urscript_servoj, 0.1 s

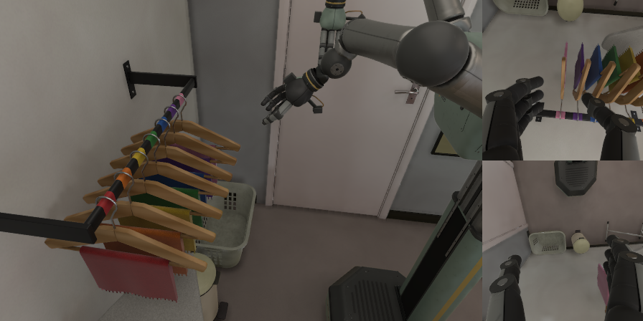R joints 156 27 -133 104 -74 53 62, 475 -206 1390, 0 0 -100, 0 100 0, 126, tips 0 -75 145, 23 74 147, 0 74 147, -23 74 147. L joints 120 20 -106 108 -71 -20 86, 641 43 1286, 71 -4 -71, 3 100 -3, 59, tips 0 39 145, 23 -37 146, 0 -37 147, -23 -38 147. Torso joints 894. Base. Camera 591 865 1729, 13 -79 -60, -99 -16 0
servoj([2.7288, 0.4783, -2.3172, 1.8187, -1.2966, 0.9217, 1.0766]) # right
rq_move(0) # right
set_thumb([0.000, -0.075, 0.145]) # right
set_index([0.023, 0.074, 0.147]) # right
set_middle([0.000, 0.074, 0.147]) # right
set_ring([-0.023, 0.074, 0.147]) # right
servoj([2.0881, 0.3532, -1.8441, 1.8798, -1.2477, -0.3497, 1.5011]) # left
rq_move(136) # left
set_thumb([0.000, 0.039, 0.145]) # left
set_index([0.023, -0.037, 0.146]) # left
set_middle([0.000, -0.037, 0.147]) # left
set_ring([-0.023, -0.038, 0.147]) # left
set_torso([0.894])
set_base([0.000, 0.000, 0.0000])

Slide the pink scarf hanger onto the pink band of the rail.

halt
